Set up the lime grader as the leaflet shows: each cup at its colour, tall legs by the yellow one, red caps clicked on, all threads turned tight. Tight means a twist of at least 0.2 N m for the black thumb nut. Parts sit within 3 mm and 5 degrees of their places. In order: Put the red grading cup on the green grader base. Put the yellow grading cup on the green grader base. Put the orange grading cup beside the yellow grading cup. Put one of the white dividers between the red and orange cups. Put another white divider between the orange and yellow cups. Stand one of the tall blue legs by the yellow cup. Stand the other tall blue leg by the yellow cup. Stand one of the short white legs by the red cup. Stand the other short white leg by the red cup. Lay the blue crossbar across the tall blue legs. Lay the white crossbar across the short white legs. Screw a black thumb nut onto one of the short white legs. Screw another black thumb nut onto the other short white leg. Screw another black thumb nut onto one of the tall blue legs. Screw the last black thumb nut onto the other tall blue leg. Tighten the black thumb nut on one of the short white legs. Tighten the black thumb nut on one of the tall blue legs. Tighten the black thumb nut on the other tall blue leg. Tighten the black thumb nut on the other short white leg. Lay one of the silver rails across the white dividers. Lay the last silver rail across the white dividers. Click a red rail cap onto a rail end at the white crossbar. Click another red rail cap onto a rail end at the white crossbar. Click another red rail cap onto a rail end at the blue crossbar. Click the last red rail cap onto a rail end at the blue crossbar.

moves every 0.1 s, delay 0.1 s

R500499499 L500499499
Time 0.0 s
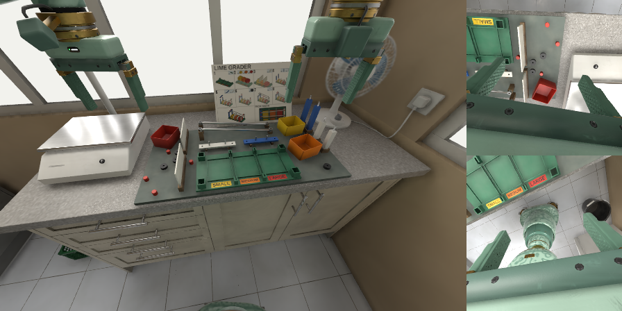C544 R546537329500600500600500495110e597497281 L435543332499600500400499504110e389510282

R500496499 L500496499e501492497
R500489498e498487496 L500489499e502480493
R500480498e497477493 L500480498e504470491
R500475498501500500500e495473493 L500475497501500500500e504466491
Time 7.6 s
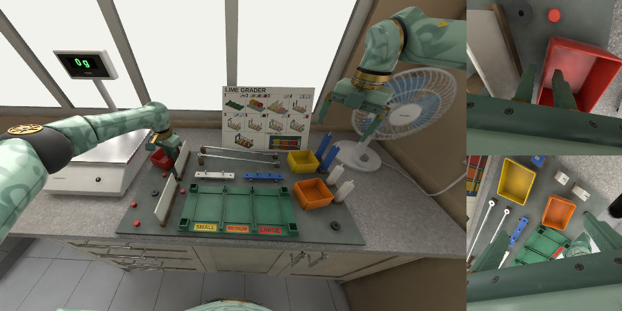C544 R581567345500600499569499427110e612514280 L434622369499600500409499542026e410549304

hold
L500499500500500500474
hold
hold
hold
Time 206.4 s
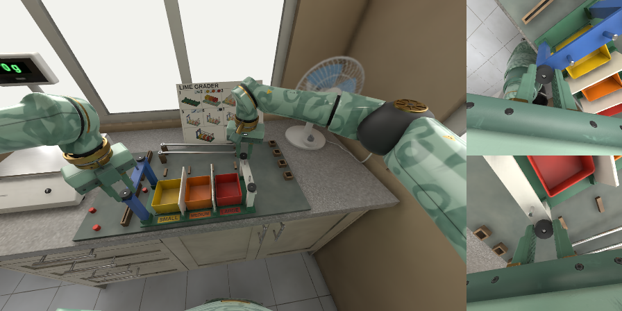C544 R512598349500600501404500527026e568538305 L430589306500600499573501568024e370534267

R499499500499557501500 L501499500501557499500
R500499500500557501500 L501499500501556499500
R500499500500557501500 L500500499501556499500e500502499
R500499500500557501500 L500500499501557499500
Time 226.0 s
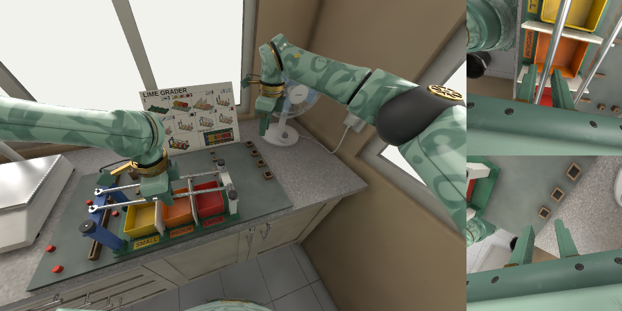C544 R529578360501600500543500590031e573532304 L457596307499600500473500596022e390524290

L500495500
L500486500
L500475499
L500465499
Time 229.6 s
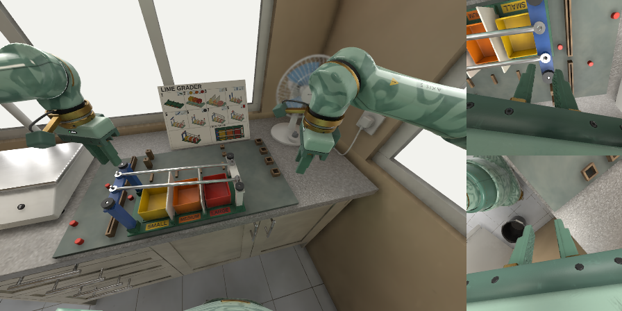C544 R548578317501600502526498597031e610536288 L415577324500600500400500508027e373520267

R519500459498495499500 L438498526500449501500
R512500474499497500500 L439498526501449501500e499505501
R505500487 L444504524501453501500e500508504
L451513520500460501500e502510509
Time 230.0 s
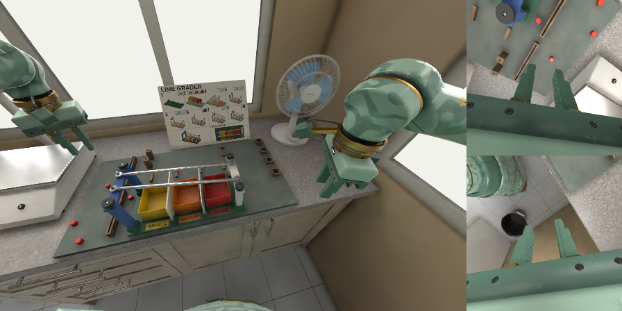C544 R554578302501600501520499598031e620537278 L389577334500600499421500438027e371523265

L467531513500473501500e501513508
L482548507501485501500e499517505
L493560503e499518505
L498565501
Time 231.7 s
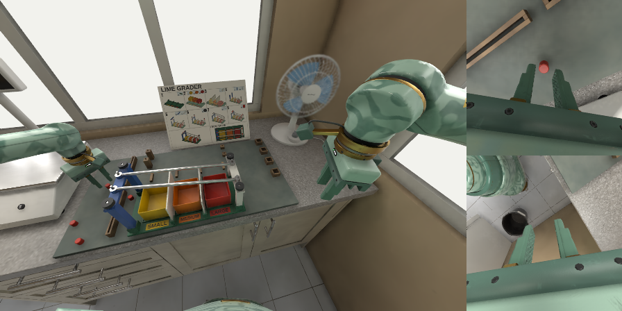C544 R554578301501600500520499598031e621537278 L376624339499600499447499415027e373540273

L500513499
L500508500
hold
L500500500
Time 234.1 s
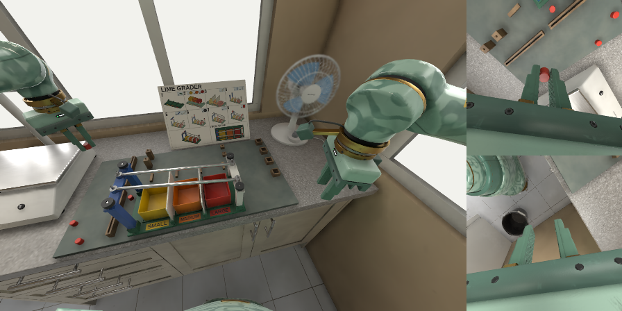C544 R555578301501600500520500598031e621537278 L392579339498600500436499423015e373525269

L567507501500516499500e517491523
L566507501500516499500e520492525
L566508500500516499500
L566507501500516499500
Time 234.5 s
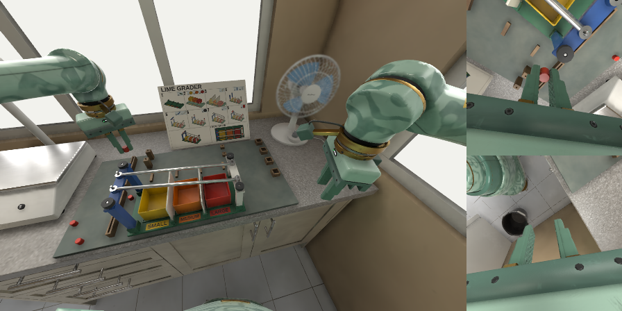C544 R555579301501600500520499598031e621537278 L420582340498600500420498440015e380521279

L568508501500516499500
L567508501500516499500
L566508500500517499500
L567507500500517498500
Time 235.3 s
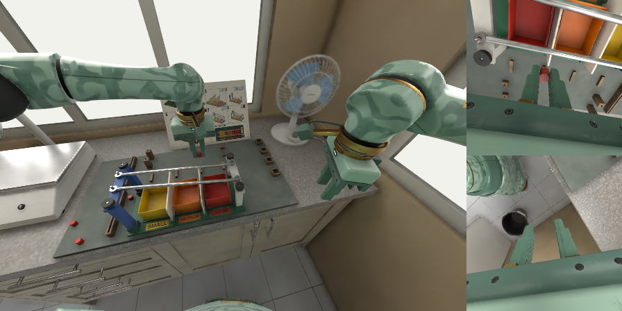C544 R555579301501600500520499598031e621537277 L476588342498600500401499484015e413520303

L558506501500514499500
L543505500501510499500
L528503500501507499500
L512501500
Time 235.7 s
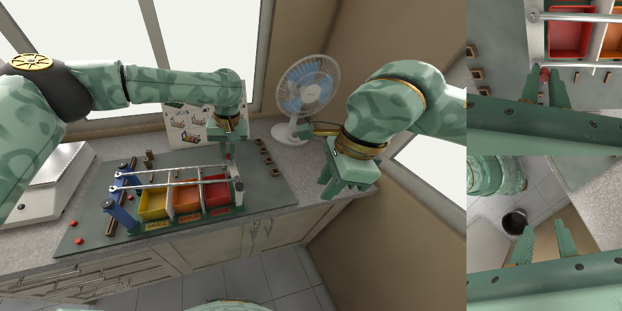C544 R555579301501600500520500598031e620537277 L497591342499600500400499502015e433523309

L503500500
hold
hold
L500501500
L500503500
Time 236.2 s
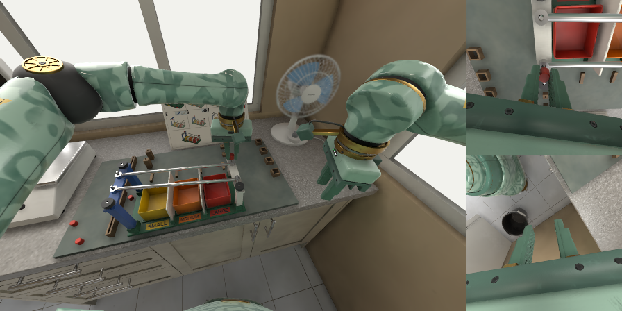C544 R555579301501600500520499598031e621537277 L499591342499600501400499503015e436524309

L500506500
L500507499
L500508499
L500508499
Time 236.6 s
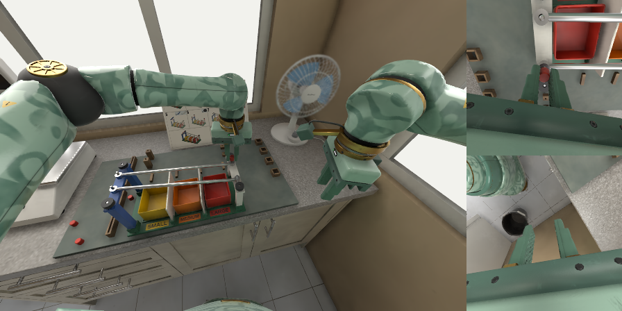C544 R555579301501600500520500598031e621537277 L499593342499600501400499503015e436526309

L500507499
L500505499
L500506499
L500507499
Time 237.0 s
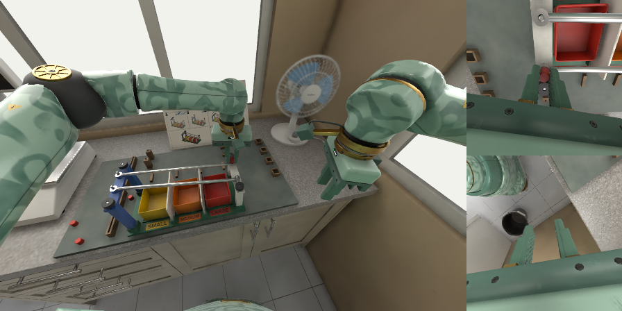C544 R555579301501600500520499598031e621537278 L499595343499600501400499503015e436527310

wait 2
L500504499
L500502499
L500500499
L500498499
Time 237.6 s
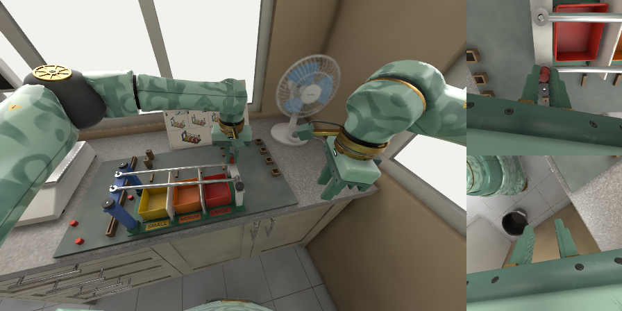C544 R555579301501600500520500598031e621537277 L499596342499600501400499503015e436527310

hold
hold
L500498499500500500510
hold
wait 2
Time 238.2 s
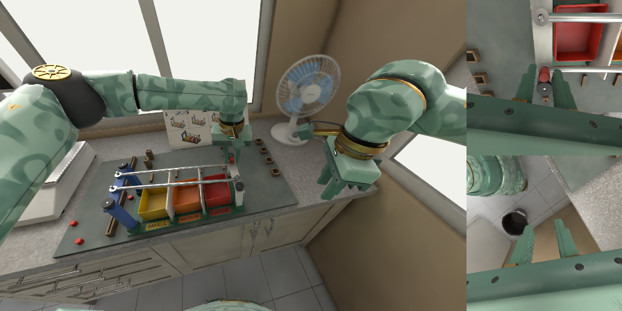C544 R555578301501600500520499598031e621537277 L499595342499600501400499503025e436527310

R503500499 L500495500
R510500497 L500485500
R520499493 L495477497500499500500
R529499490 L486475492500497500503
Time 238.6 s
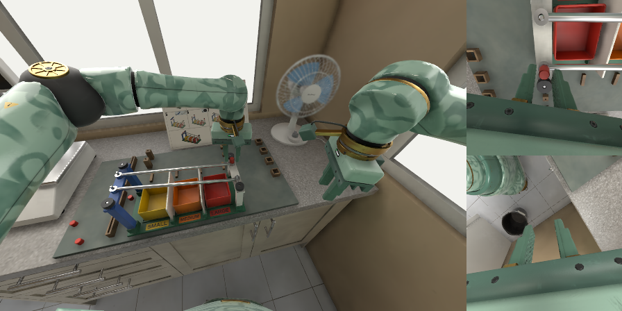C544 R556579301501600500520500598031e622537276 L499593342499600501400499503025e436525309

R529499491 L472479486500493500500
R521500493 L457487480500489500500
R511500496 L445494476500486500500
R503499498 L440496474499485500500
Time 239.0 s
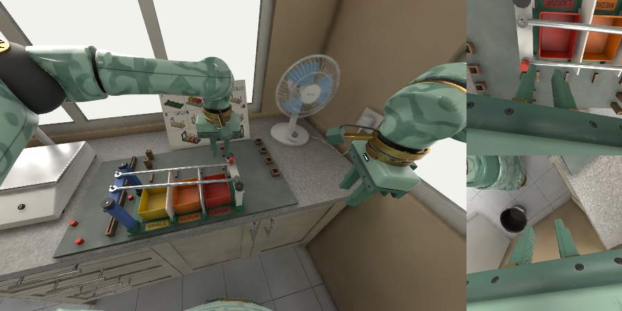C544 R567579298500600501520499598031e629537265 L488584337500600501400500494025e423518306

L440496472499484500500
L440495472499484501500
L440495472499484501500
L440496473499485501500
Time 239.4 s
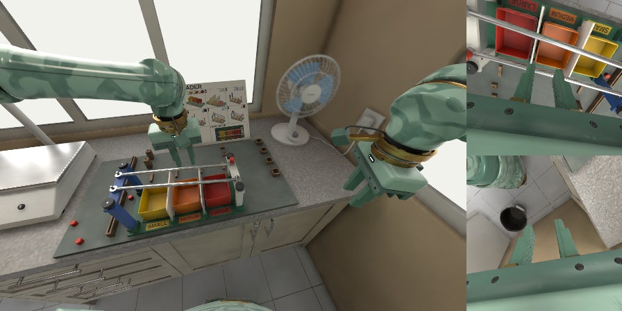C544 R568578297501600500520500598031e630537263 L463582326500600502404501471028e399514294

L440496473499485501500
L440496473499484501500
L441495473499484501500
L441495472499485501500
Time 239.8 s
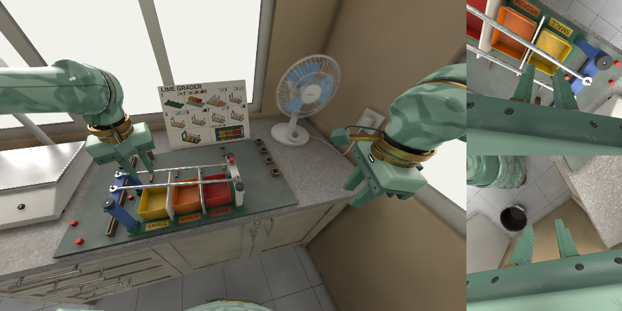C544 R568578297501600500520500598031e630537263 L438580315500600501413501450028e378517274

L440496472499485501500
L441496473499484501500
L441496473499484501500
L441496473499485501500
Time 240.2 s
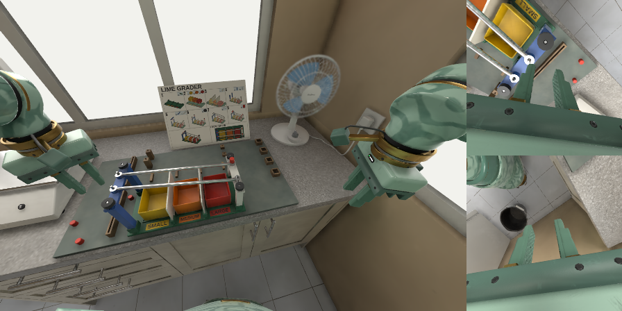C544 R568578297501600500520500598031e630537263 L413578303501600501426501432028e364532250

L444501474499486501500e498539457
L450509478499487502500e501524460
R501500500 L462523483498490502500e503515467
L478541490499494501500
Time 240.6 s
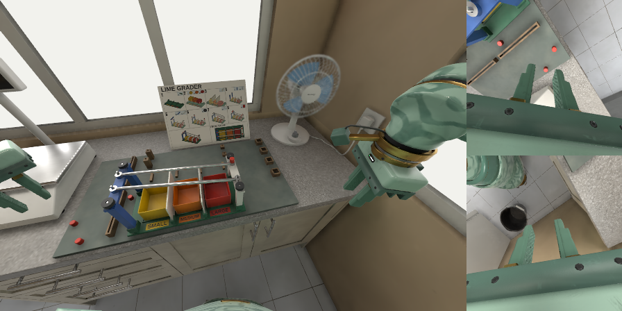C544 R568578297501600500520500598031e630537263 L390579293501600501442501419028e363549230

L489555495499497501500
L496561498500499501500
L499562500
L500558500e501502494
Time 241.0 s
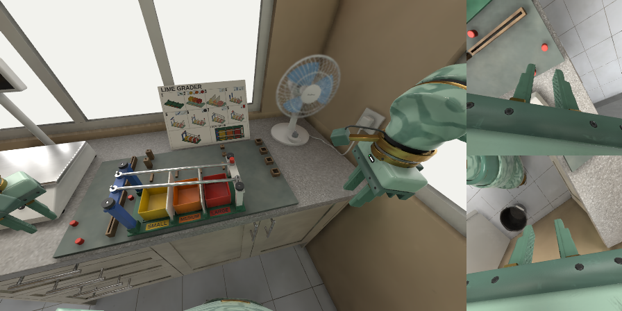C544 R569578297501600500520500598031e630537263 L384600290500600499447499415028e365557221

L500548499e499494499
L499534499e498491502
L500518500e498492502
L500507499
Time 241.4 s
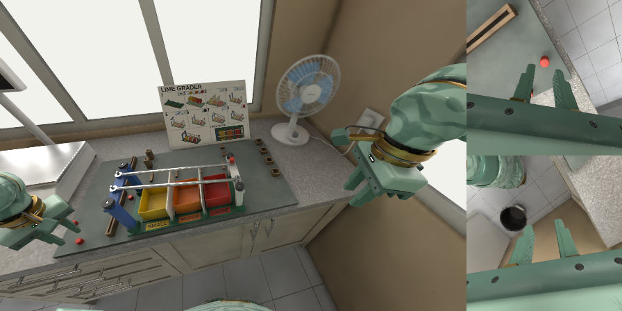C544 R569578297501600500520500598031e630537263 L384621289500600499446499416028e364555221

hold
hold
hold
hold
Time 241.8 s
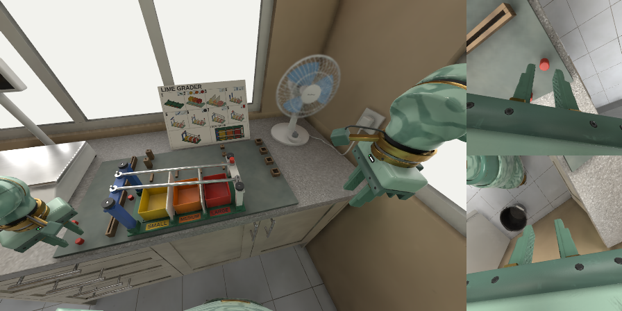C544 R569578297501600500520500598031e630537263 L384622289499600500446500416028e364554221

hold
R500499500
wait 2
R500500500
hold
L500500500
L500504500
L501508500e498494503
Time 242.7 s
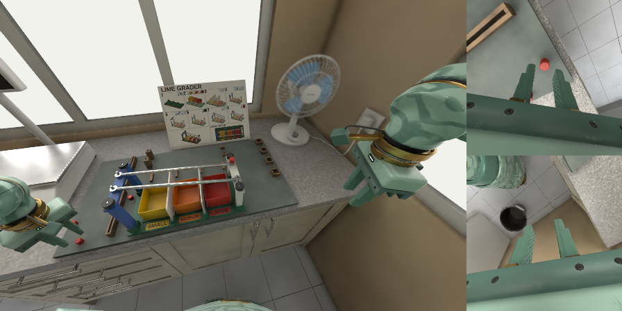C544 R569578297501600500520500598031e630537263 L384623289499600500446500416028e364554221

L501513499e498492505
L501515499e498492507
L501513500e498493506
L500509499e499495506
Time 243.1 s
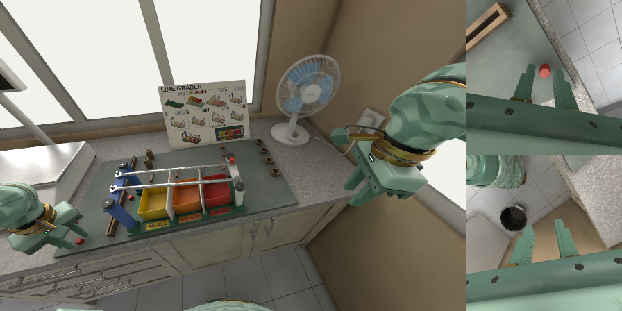C544 R569578297501600500520500598031e630537263 L384628289499600500446499416028e363552223

L500504500
hold
hold
L500499499500499500472
hold
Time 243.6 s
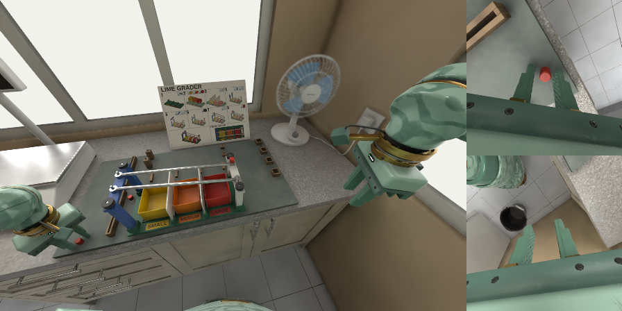C544 R569578297501600500520500598031e630537263 L384630289499600500446499416028e363550225

L500500499500500500500
L500500500
hold
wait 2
L500489499
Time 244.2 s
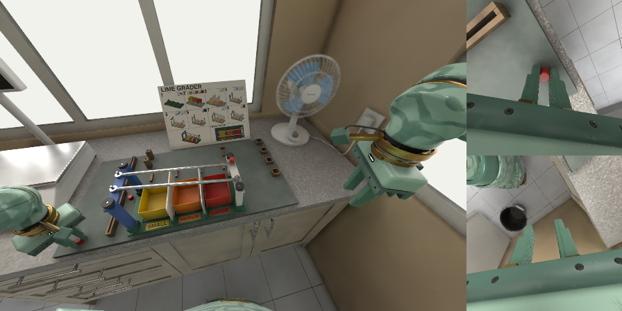C544 R569578297501600500520500598031e630537263 L384630289499600500447499415015e363550225

L500477500e500495495
L500460500e500493491
R500500500 L500446500e501497491
L500438500e500496493
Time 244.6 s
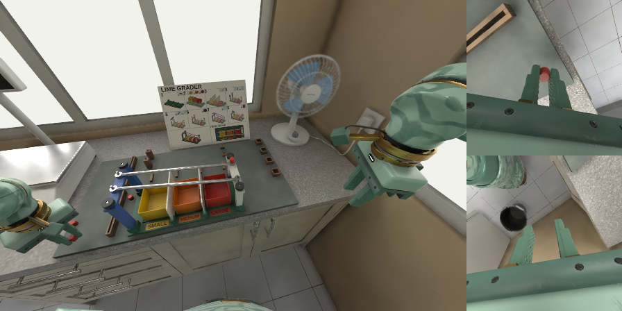C544 R569578297501600500520500598031e630537263 L384620289499600500447500415015e363549222

L500435500e499493500
L502434500e498491508
L505437502499502500500
L517452505499506500500
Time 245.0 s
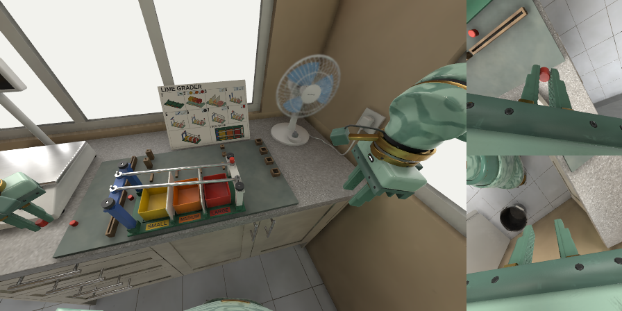C544 R569578297501600500520500598031e630537264 L384593290500600501447501415015e363547221

L531468509499510500500
L547487514499515500500
L558500518499518500500
L564506519500520500500
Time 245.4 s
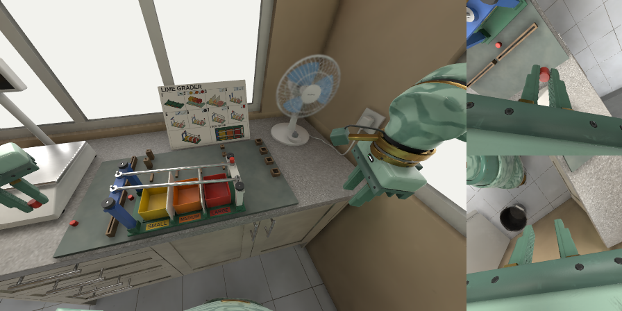C544 R569578297501600500520500598031e630537264 L396579293499600500436499423015e362541233

L565507519500520499500
L564507518500520498500e517487564
L564507518501520498500e525487564
L565506519501521499500
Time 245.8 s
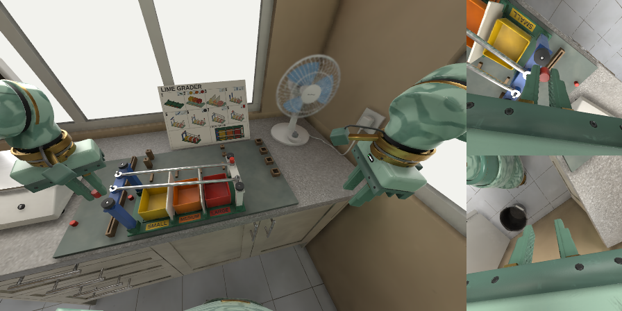C544 R569579297501600500520500598031e630537264 L423582302498600499417498445015e367536259

L565506519501521499500
L565507519500521499500
L565507519500520499500
L565507519501520498500
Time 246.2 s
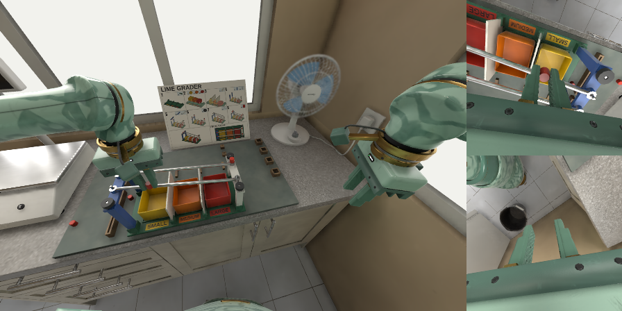C544 R569578297501600500520500598031e630537263 L450585310498600500404498472015e383532285

L565507519501520498500e555511540
L565506519501520499500
L564507520501520499500
L561506519501519499500
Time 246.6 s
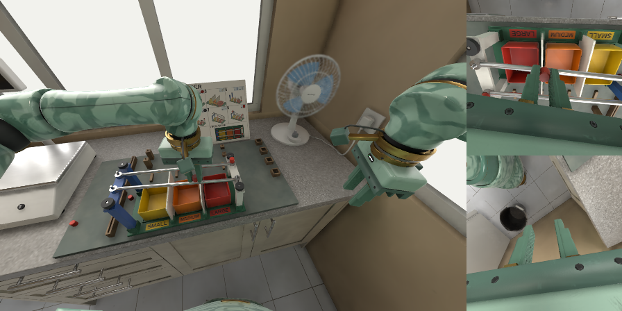C544 R569578297501600500520500598031e630537264 L477588318498600500400498501015e408535304

L555506516501517499500
L541504512502513499500e540512508
L526503508501509499500
L511501505501504499500
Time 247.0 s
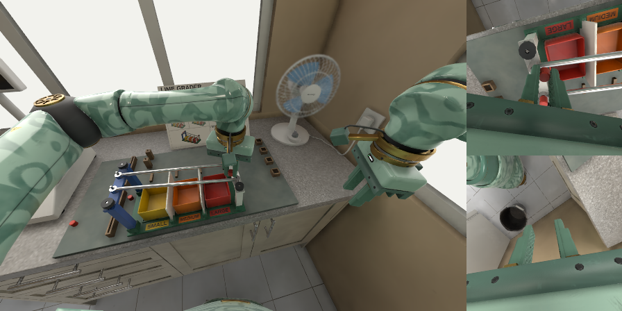C544 R568579297501600500520500598031e630537263 L500590324498600500403498526015e430539310

L503500502
hold
hold
L500501499
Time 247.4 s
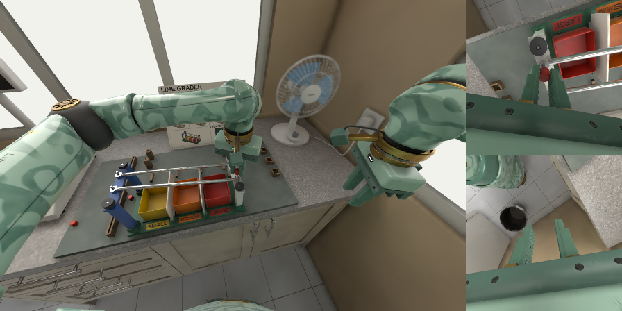C544 R569579297501600500520500598031e630537264 L503591326499600501404499529015e433540311

L499503499
L499506499
L500508499
L500509500
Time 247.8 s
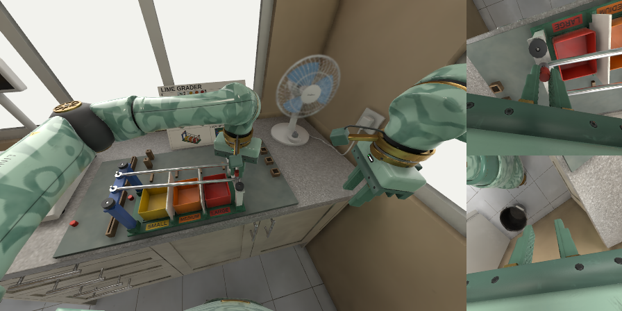C544 R569579297501600500520500598031e630537263 L503593326499600501404499529015e433541311

L500508500
L500507499
L500505499
L500504499
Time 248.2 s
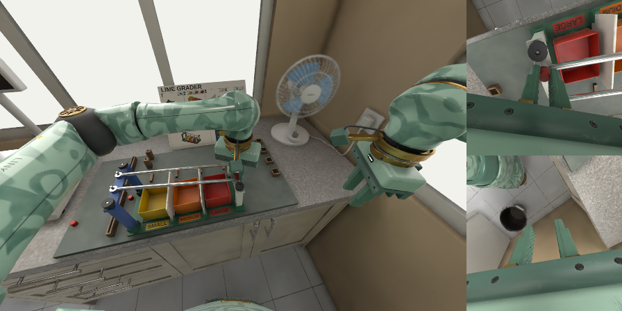C544 R569579297501600500520500598031e630537263 L503596326499600501404499529015e433543310

L500505499
hold
L500505499
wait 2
L500503499
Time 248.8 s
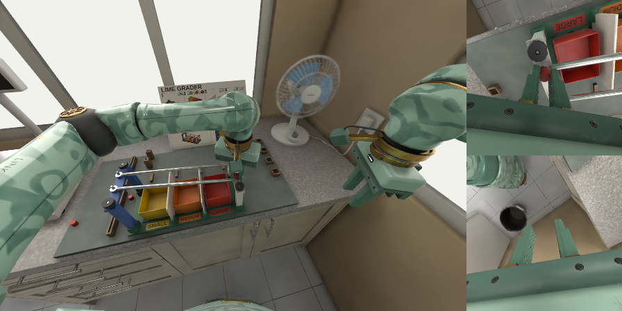C544 R569579297501600500520500598031e630537264 L503596326499600501404499529015e433544311

L500501499
L500499499
L500498499
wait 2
L500498499500500500510
hold
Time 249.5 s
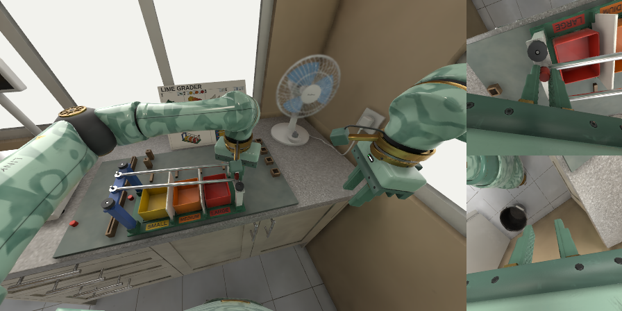C544 R569579297501600500520500598031e630537263 L503596326499600501404499529015e433543310

hold
hold
L499494500
L499484500
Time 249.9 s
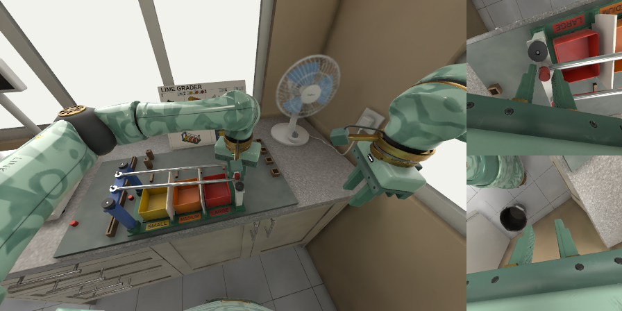C544 R569579297501600500520500598031e630537264 L503596326499600501404499529025e433543311

L493477498500498500500
L483476496500493500503
L466481494500487500500e467484494
L449488492500480500500e450489488
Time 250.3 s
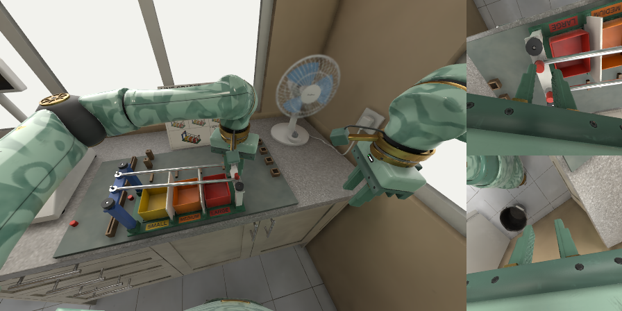C544 R568579297501600500520500598031e630537264 L500588325499600501403499525026e429537310

L438494490500476500500
L433495488499474500500
L432496488499473500500
L433496488499473501500
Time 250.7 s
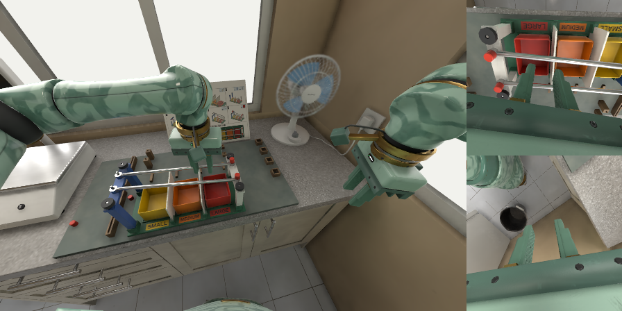C544 R569578297501600500520500598031e630537263 L476584321500600502400500493028e406532302

L433496488499474501500e447499458
L433495489499474501500
L433496489499473501500
L433496489499473501500
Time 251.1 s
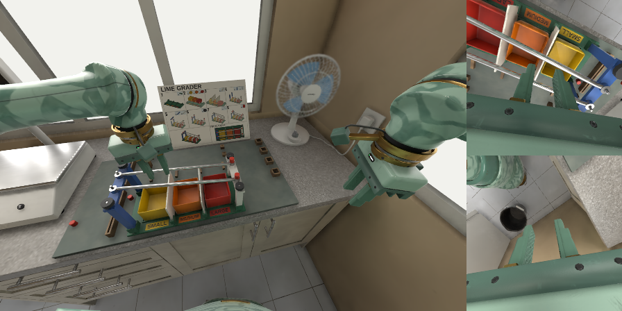C544 R569578297501600500520500598031e630537263 L448581316500600501410500455028e383530284

L432496488499474501500
L433495489500474501500
L433495489500473501500
L432496489499473501500
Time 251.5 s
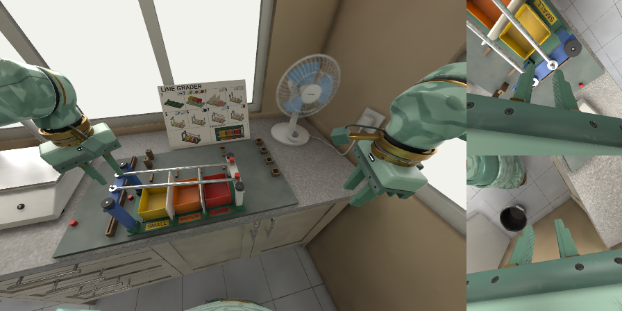C544 R569578297501600500520500598031e630537263 L419580311500600501434501425028e368533261

L432496489499473501500
L432495489500473501500
L434498489500474501500
L439504490500476501500
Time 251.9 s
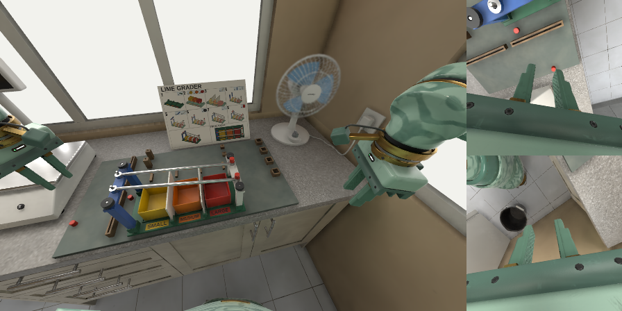C544 R569578297501600500520500598031e630537263 L391578307500600501468501405028e363539242

L452519492499481501500
L469538495499488501500
L484553498500494501500
L494563499
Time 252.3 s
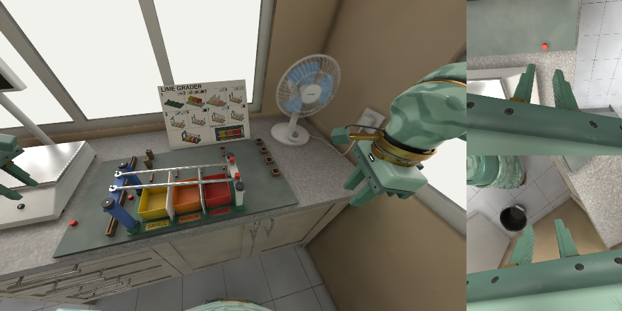C544 R569578297501600500520500598031e630537264 L372586303500600499494499400028e362542233

Re500500499 L498565499e500507499
L500563499
L500551500
L499536499
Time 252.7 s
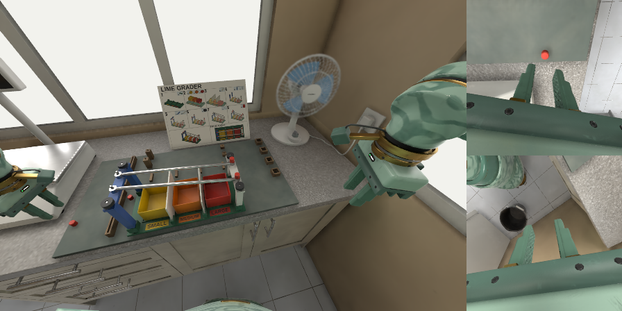C544 R569578297501600500520500598031e630537263 L370612303500600499496499400028e362544233

L499520499
L500509499
hold
hold
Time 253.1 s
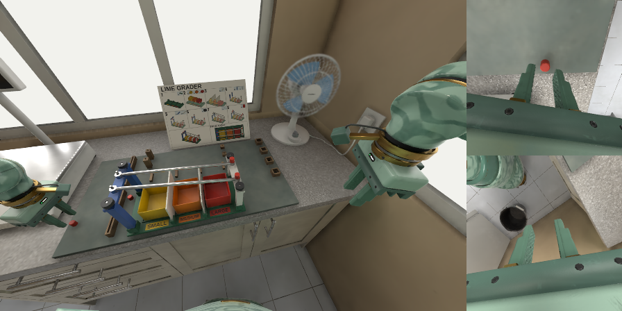C544 R569578297501600500520500598031e630536263 L370622302499600500496500400028e362544235

hold
L500503499
L500508499
L500513499
L499514500
